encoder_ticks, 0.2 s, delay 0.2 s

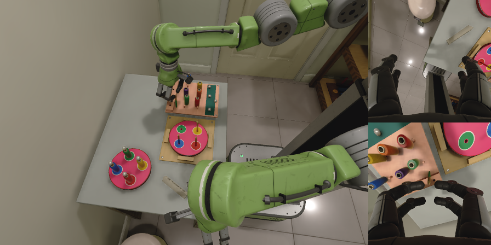R joints -11 11 50 30 36 -111 -19, 575 -98 81, 0 0 -100, 39 92 0, 17, tips 18 -16 131, 18 17 131, -18 16 130, -18 -16 131. L joints 21 -28 77 62 124 143 -146, 426 331 164, -1 0 -100, 37 -93 0, 126, tips 18 74 147, 18 -74 147, -18 -74 147, -18 74 147. Torso joints 799. Base. Camera 468 393 696, 6 -51 -86, -99 -11 -1
1918,2175,2615,2393,2458,782,1829,17,18,-16,131,18,17,131,-18,16,130,-18,-16,131,2287,1727,2921,2750,3453,3676,390,126,18,74,147,18,-74,147,-18,-74,147,-18,74,147,799,0,0,2048

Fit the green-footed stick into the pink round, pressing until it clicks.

1918,2185,2580,2391,2437,824,1809,17,18,-16,131,18,17,131,-18,15,130,-18,-16,131,2287,1727,2921,2751,3453,3676,390,126,18,74,147,18,-74,147,-18,-74,147,-18,74,147,799,0,0,2048
